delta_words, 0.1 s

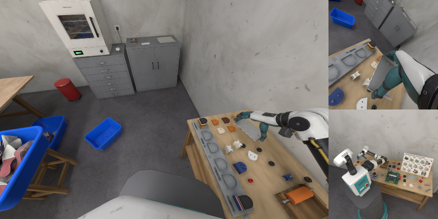R 423 489 289, 0 100 -1, -49 0 87, 96, tips 15 -22 118, 21 114 120, 4 113 122, -13 112 119, -28 103 102. Base. Camera 687, -1 76 65, 100 1 0

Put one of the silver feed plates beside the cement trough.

R down 1 away 4 tipaway 0t497514504i500488504m500492502r500493502 B482497492
